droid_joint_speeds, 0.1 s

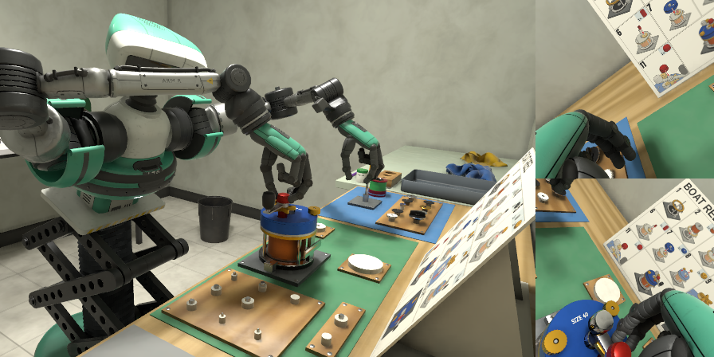R joints 145 42 -104 106 93 -62 38, 588 -59 144, -1 0 -100, 88 47 -1, 16, tips 15 32 124, 24 62 125, 6 63 124, -10 40 64, -21 40 58. L joints 139 58 -101 103 77 -74 53, 637 234 132, 0 0 -100, -100 -9 0, 29, tips 15 -24 124, 24 -69 125, 6 -69 125, -10 -40 66, -22 -40 59. Torso joints 70. Base. Camera 923 -683 356, -49 83 -25, 85 52 5

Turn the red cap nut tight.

[0.33, -0.64, -0.27, -0.09, -0.33, -0.95, 2.34, 0.99, 0.000, 0.000, 0.000, 0.000, 0.000, 0.000, 0.000, 0.000, 0.000, 0.001, 0.001, -0.012, 0.000, 0.000, 0.000, 0.01, 0.00, 0.00, 0.00, 0.00, -0.01, 0.00, 0.69, 0.000, 0.000, 0.000, 0.000, 0.000, 0.000, 0.000, 0.000, 0.000, 0.000, 0.000, 0.000, 0.000, 0.000, 0.000, -0.002, 0.000, 0.000, 0.00]
